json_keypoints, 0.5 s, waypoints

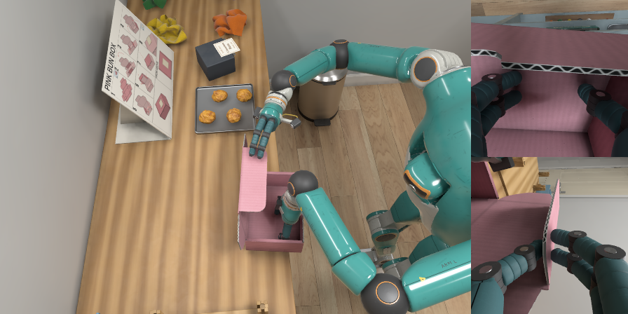R 560 -110 222, 48 87 -13, 3 13 99, 2, tips 0 -11 145, 12 9 146, -12 8 146. L 512 11 22, 18 -3 -98, 19 98 0, 59, tips 0 39 146, 12 -37 146, -12 -38 147. Base. Camera 653 468 1115, -3 -54 -84, -99 15 -5
{"right": {"points": [502.6, -213.7, 238.1, 560.1, -111.2, 211.4, 560.7, -108.2, 233.6], "thumb": [0.0, -11.1, 144.9], "index": [11.5, 9.1, 146.4], "middle": [-11.5, 7.7, 146.0]}, "left": {"points": [490.8, 14.6, 140.0, 519.8, 49.4, 22.0, 504.5, -28.2, 21.9], "thumb": [0.0, 39.1, 145.7], "index": [11.5, -36.6, 146.4], "middle": [-11.5, -37.7, 146.6]}, "base": [0.0, 0.0, 0.000]}

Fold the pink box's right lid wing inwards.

{"right": {"points": [493.9, -258.7, 258.4, 537.6, -151.5, 219.2, 554.6, -152.7, 261.8], "thumb": [0.0, -22.1, 146.0], "index": [11.5, 21.1, 146.4], "middle": [-11.5, 20.7, 146.7]}, "left": {"points": [490.3, 12.2, 126.5, 521.3, 57.2, 9.8, 503.4, -34.7, 7.2], "thumb": [0.0, 40.4, 145.4], "index": [11.5, -62.6, 147.4], "middle": [-11.5, -38.1, 146.6]}, "base": [0.1, -0.3, -0.001]}
